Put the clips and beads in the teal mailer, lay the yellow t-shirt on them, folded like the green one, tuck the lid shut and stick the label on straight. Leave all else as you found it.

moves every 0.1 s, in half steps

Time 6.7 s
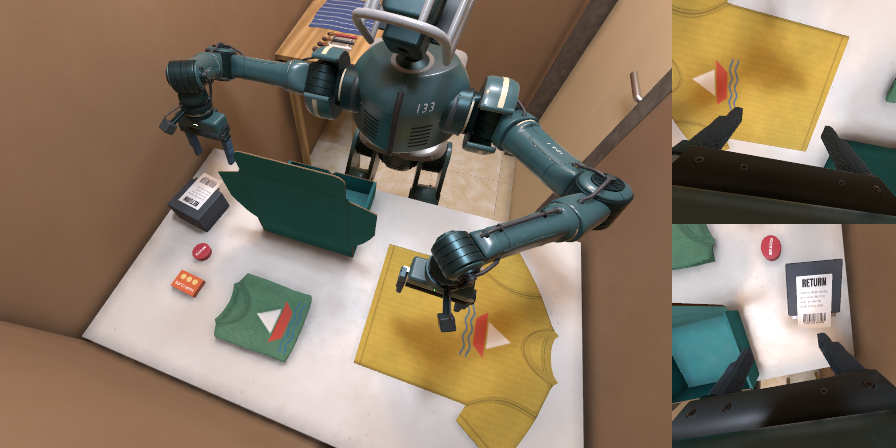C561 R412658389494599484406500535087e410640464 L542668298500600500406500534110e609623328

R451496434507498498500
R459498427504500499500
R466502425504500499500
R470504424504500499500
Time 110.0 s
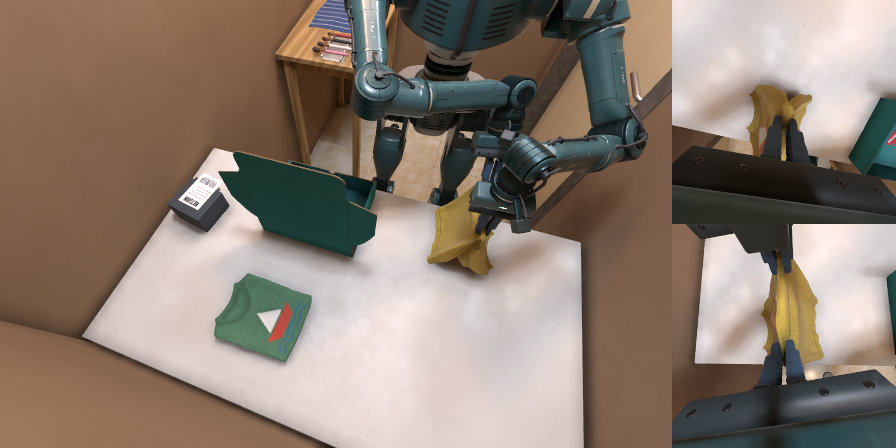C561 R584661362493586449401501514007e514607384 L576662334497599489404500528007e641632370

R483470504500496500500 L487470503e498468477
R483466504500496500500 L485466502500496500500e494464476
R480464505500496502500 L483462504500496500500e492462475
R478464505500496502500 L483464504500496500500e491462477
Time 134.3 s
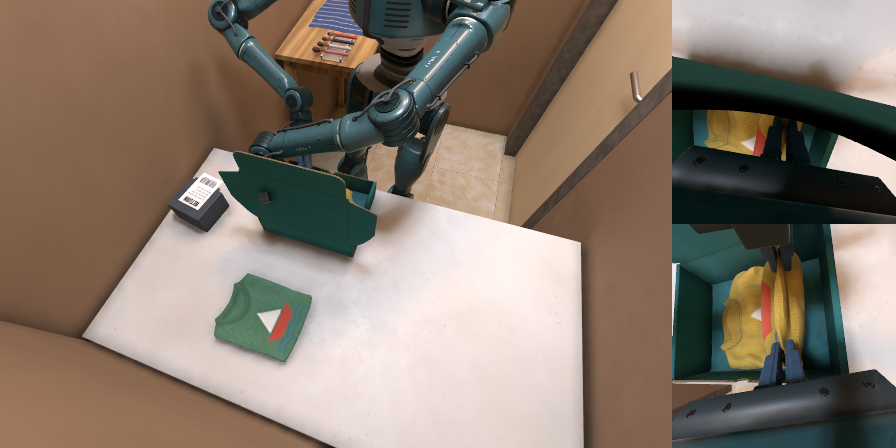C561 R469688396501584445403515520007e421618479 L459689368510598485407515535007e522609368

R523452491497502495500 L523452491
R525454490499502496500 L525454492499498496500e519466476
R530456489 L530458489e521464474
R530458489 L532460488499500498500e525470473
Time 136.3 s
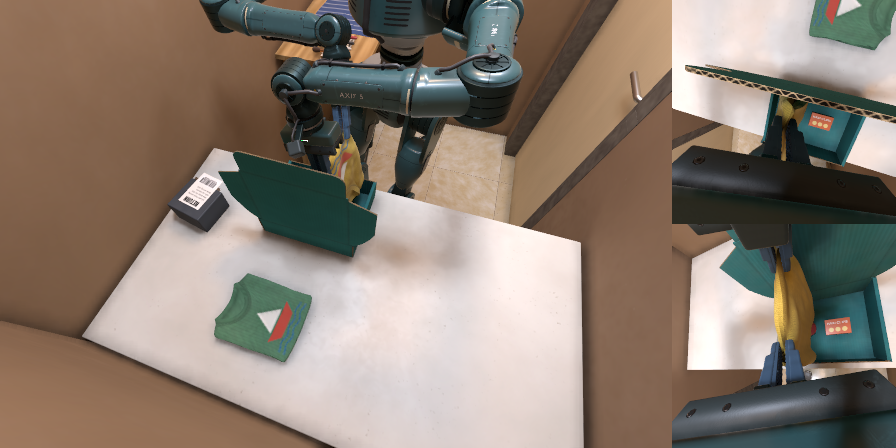C561 R499638386507582443405523520007e428599454 L489639357517597482409523534007e550580349

R527460490 L527460490
R536470487500500498500 L536470487500500498500
R544480482500500498500 L544482482501500496500
R548492481499500498500 L548492481
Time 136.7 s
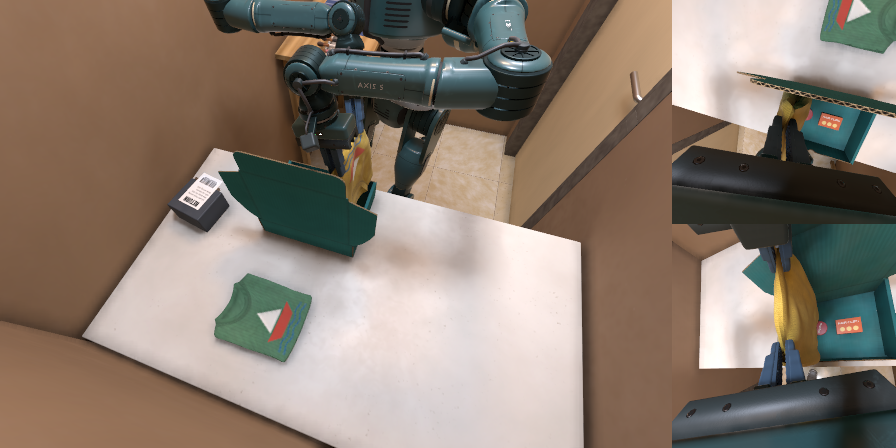C561 R507632383509581443405524520007e434595447 L497633354519596482409524534007e557577348

R550496482 L550496482499500498500
R550498482 L550498482
R550498482499500498500 L551498480
R550498482 L551498480499500498500
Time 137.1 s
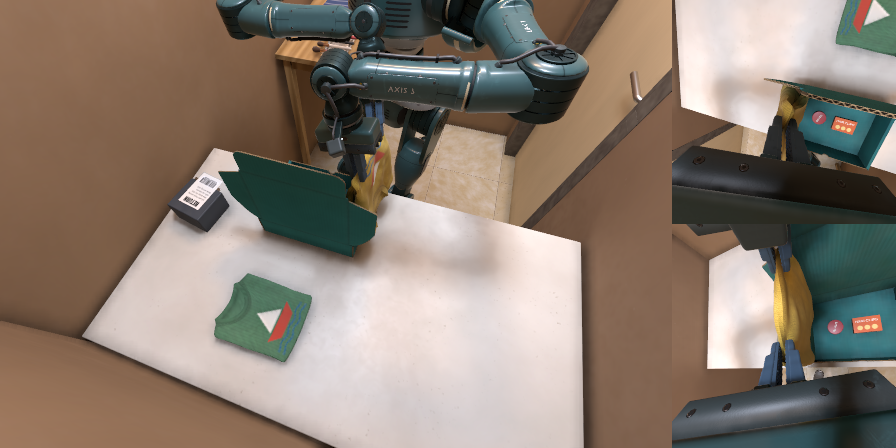C561 R517632379509581442405525520007e442595439 L507633351520596481409525534007e569577346

R550498482 L550498482
R550498482 L552498482e549496502
R552498482499500498500 L553498480500500498500
R548498483 L548498481
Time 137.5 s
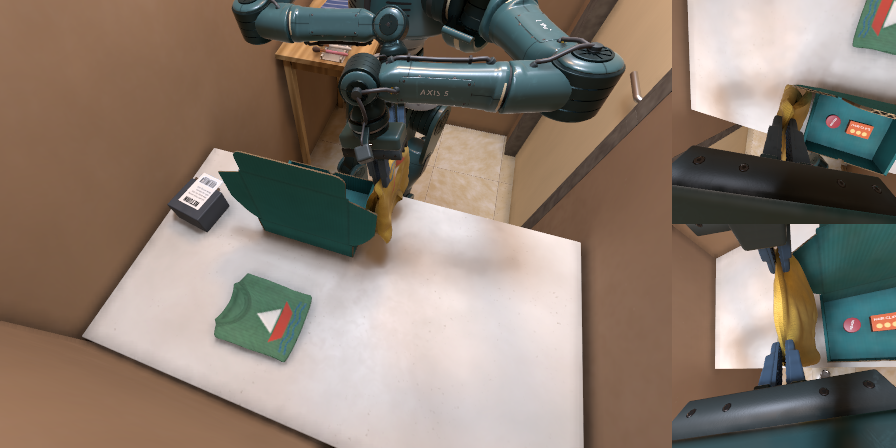C561 R529631374510580441406527520007e452594433 L520632346521596481410526534007e580577347

R530498489 L528498489499500498500
hold
hold
hold
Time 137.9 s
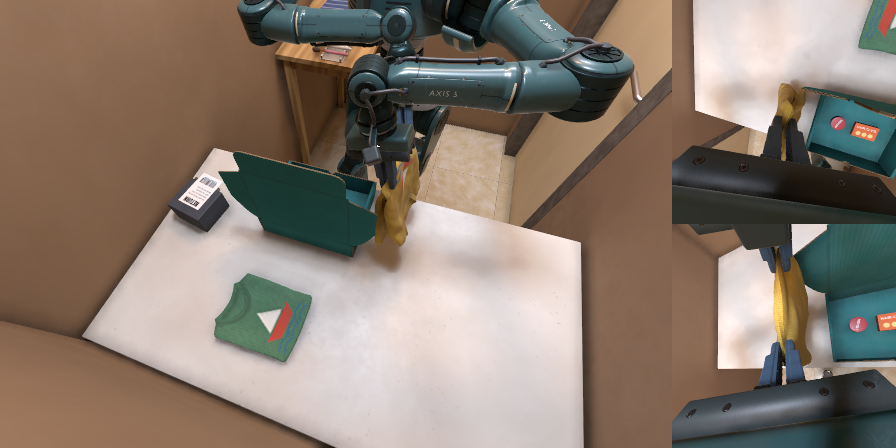C561 R532631374510580441406527520007e455594431 L522632345522596480410527534007e583577347

hold
L502500500
hold
L500500500
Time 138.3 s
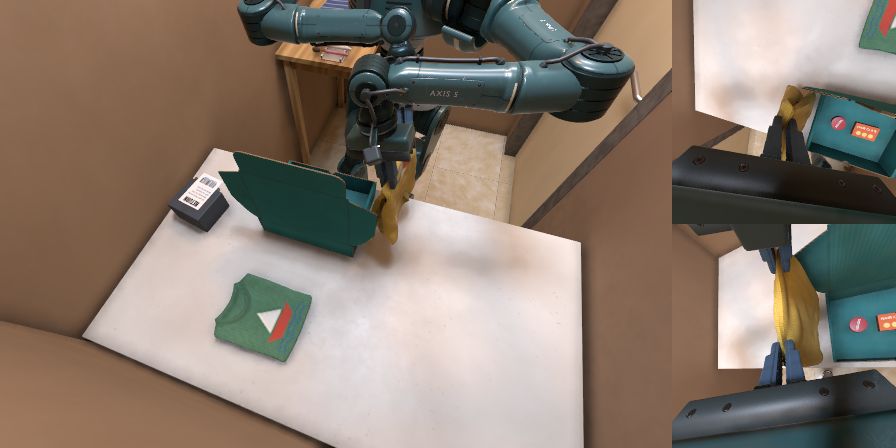C561 R532631374510580441406527520007e455594431 L522632345522596480410527534007e583577347

hold
hold
hold
hold
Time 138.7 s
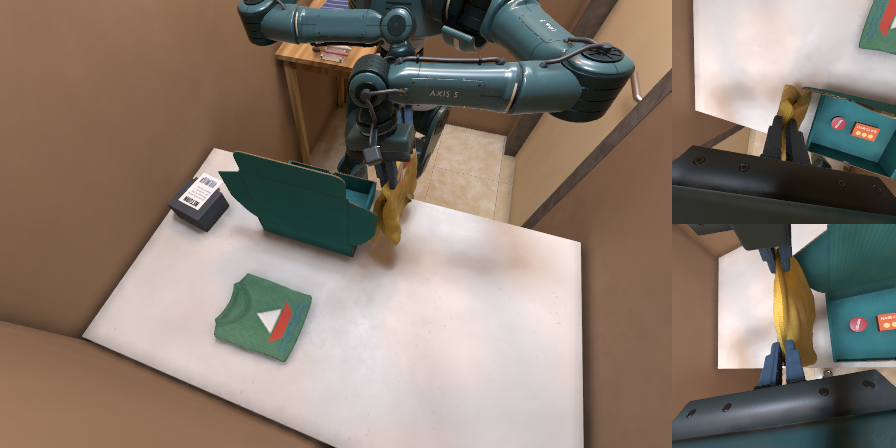C561 R532631374511580441406527520007e455594431 L522632345522596480410527534007e583577347

hold
hold
hold
hold
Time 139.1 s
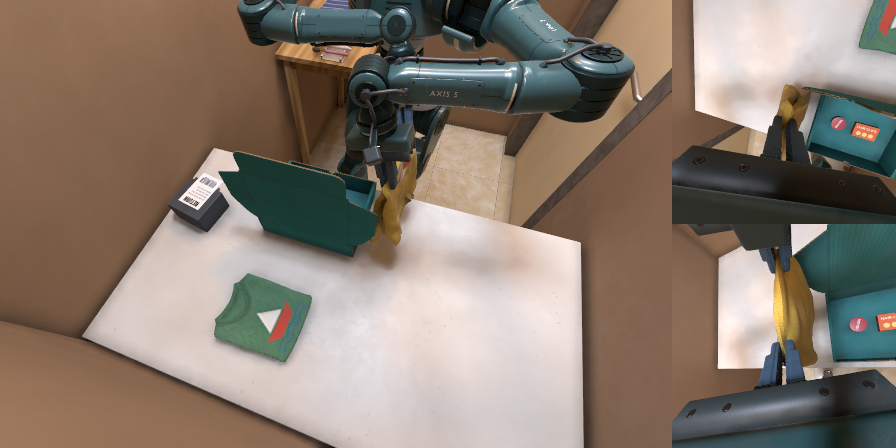C561 R532631374510580441406527520007e455594431 L522632345522596480410527534007e583577347

hold
hold
hold
hold
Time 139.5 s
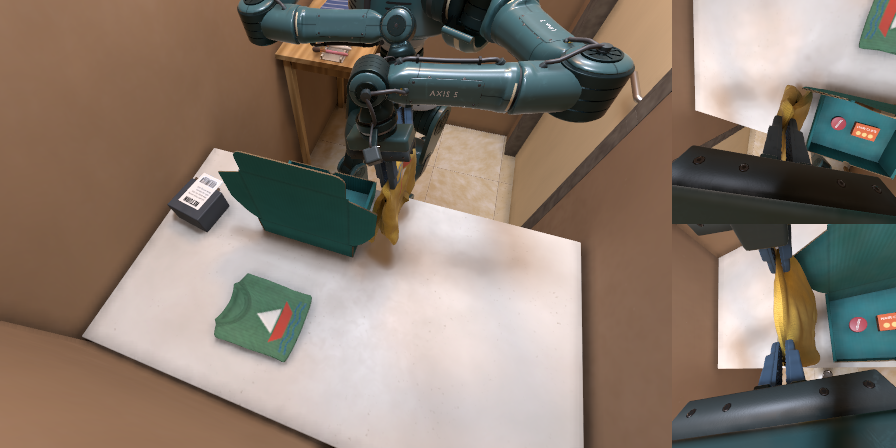C561 R532631374510580441406527520007e455594431 L522632345522596480410527534007e583577347

hold
hold
hold
hold
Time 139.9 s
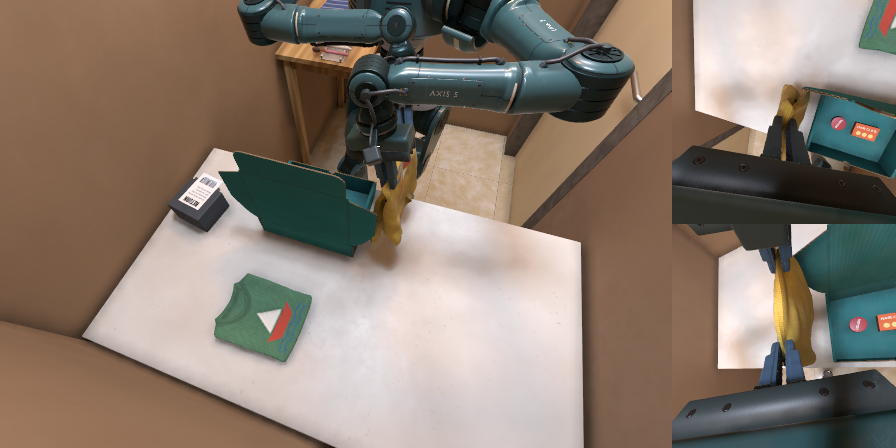C561 R532631374510580441406527520007e455594431 L522632345522596480410527534007e583577347

hold
R500516500500500498500 L500514500
R498530500 L498530500500498498500
R496536499499500496500 L499536498501498496500
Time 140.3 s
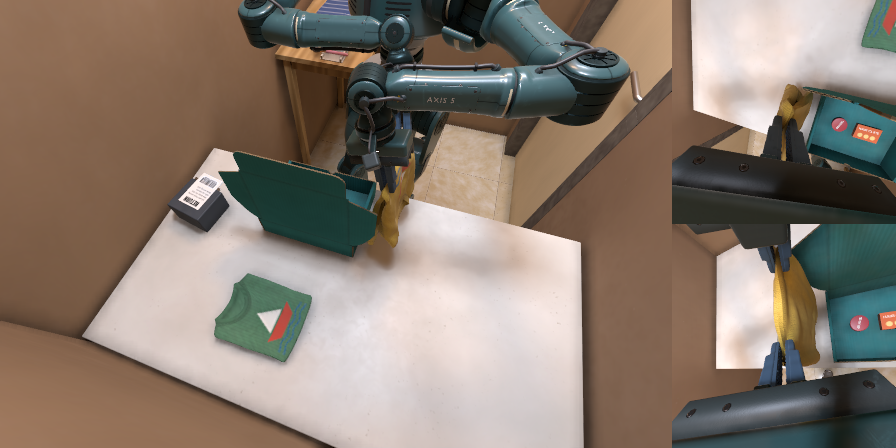C561 R531635373511580441406528520007e455596432 L522636345523595481410528533007e583579347

R498534500 L497536497499500496500
R496536501499498496500 L494536500
R493538502499498496500 L493536502499500498500
R486532505497500495500 L486532505499500498500
